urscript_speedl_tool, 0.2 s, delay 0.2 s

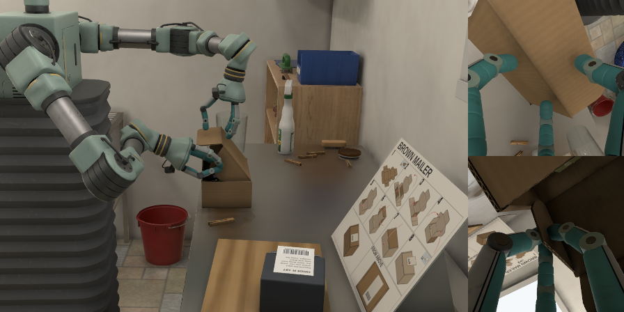R -36 485 1450, 92 38 10, 29 -83 47, 0, tips 0 -6 145, 8 5 146, -5 2 145. L -30 404 1553, -22 98 -2, -97 -22 -4, 72, tips 0 44 146, 38 -22 147, -39 -22 146. Base. Camera 1487, 1 30 95, 100 -2 0

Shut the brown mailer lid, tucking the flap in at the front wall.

speedl(in_tool([0.002, 0.001, -0.001, 0.00, 0.00, 0.00]), a=5) # right
rq_move(184) # right
set_thumb([0.000, 0.000, 0.000]) # right
set_index([0.000, 0.000, 0.000]) # right
set_middle([0.000, 0.000, 0.000]) # right
speedl(in_tool([0.000, -0.003, 0.015, 0.00, 0.00, 0.00]), a=5) # left
rq_move(126) # left
set_thumb([0.000, 0.000, 0.000]) # left
set_index([0.000, 0.000, 0.000]) # left
set_middle([0.000, 0.000, 0.000]) # left
set_base([0.000, 0.000, 0.00])
